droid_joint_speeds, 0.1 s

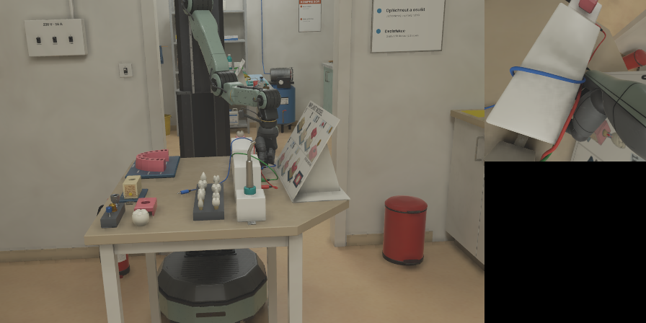R joints -27 29 63 1 -98 -142, 598 225 37, 51 -15 -85, -84 12 -52, 0, tips 20 43 128, 24 67 132, 8 54 75, -14 51 68. Torso joints 825. Base. Camera 2355 90 550, -96 4 -26, 5 100 -3

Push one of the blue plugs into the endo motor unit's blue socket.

[-0.08, 0.14, -0.31, -0.22, -0.01, 0.04, 1.00, 0.000, 0.000, 0.000, 0.000, 0.000, 0.000, 0.000, 0.000, 0.000, 0.000, 0.000, 0.000, 0.000, 0.000, 0.000, 0.00]
